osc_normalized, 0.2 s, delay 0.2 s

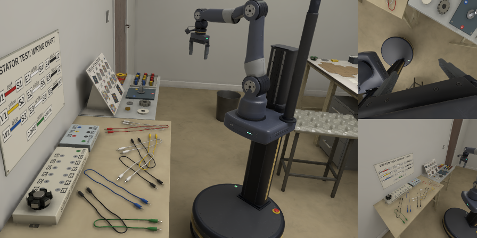R 79 -407 353, 0 0 -100, 0 -100 0, 110. Base. Camera 1454 859 794, -64 -64 -42, -73 68 7

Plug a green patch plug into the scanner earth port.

[0.001, 0.004, 0.001, 0.000, 0.000, 0.000, -1.00, 0.272, 0.197, -0.137]
